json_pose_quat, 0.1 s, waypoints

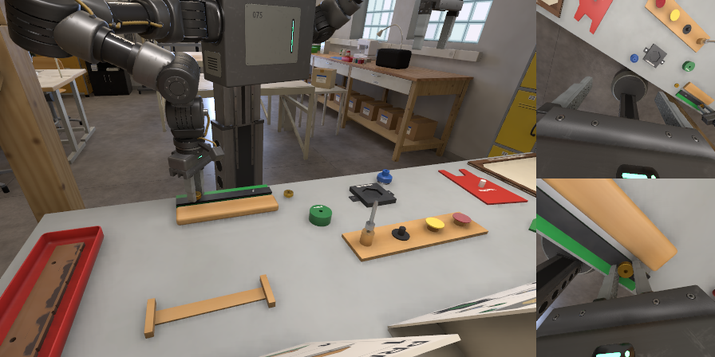R 350 -390 37, 0 0 -100, 56 -83 0, 25. L 545 186 385, 0 0 -100, 0 -100 0, 110. Camera 930 -590 414, -70 52 -49, 58 81 3
{"right": {"position": [0.350, -0.390, 0.037], "rotation": [0.001, 0.956, 0.292, 0.002], "gripper": 0.025}, "left": {"position": [0.545, 0.186, 0.385], "rotation": [0.000, 1.000, 0.000, 0.000], "gripper": 0.110}}

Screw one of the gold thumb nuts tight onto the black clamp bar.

{"right": {"position": [0.349, -0.391, 0.033], "rotation": [0.001, 0.970, 0.244, 0.001], "gripper": 0.000}, "left": {"position": [0.545, 0.184, 0.385], "rotation": [0.000, 1.000, 0.008, 0.000]}}
